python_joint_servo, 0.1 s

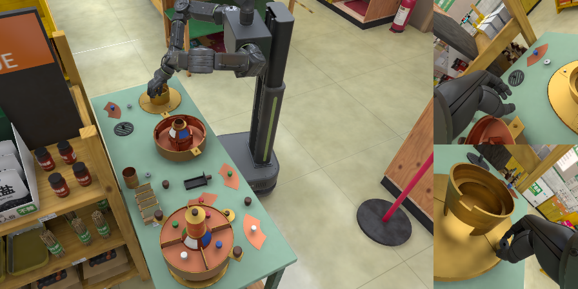R joints 86 47 -117 119 29 -58 88, 481 -139 31, 1 -1 -100, 98 18 1, 10, tips 12 23 105, 14 54 106, 5 38 58, -8 34 52, -18 35 47. L joints 121 32 -129 120 63 -65 107, 507 120 174, 0 0 -100, -98 -20 0, 16, tips 13 -25 105, 20 -54 105, 5 -53 105, -9 -34 56, -18 -33 50. Torso joints 666. Base. Camera 453 1388 1170, -13 -66 -74, -98 18 1
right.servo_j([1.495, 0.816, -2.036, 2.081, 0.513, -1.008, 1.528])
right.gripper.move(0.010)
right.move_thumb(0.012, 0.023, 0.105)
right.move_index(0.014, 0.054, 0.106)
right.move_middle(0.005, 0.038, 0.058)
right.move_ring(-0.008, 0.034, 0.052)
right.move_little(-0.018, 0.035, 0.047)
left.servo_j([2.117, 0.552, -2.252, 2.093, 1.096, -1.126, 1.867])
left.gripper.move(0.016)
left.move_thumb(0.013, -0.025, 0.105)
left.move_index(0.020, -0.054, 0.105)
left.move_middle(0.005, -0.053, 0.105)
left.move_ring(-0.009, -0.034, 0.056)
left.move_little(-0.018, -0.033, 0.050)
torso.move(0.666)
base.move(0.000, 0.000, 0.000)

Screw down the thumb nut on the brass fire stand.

right.servo_j([1.495, 0.816, -2.036, 2.082, 0.513, -1.009, 1.528])
right.move_thumb(0.015, 0.022, 0.105)
right.move_index(0.012, 0.056, 0.106)
right.move_little(-0.018, 0.035, 0.046)
left.move_thumb(0.012, -0.025, 0.105)
left.move_middle(0.005, -0.054, 0.105)
left.move_ring(-0.009, -0.033, 0.055)
left.move_little(-0.018, -0.033, 0.049)
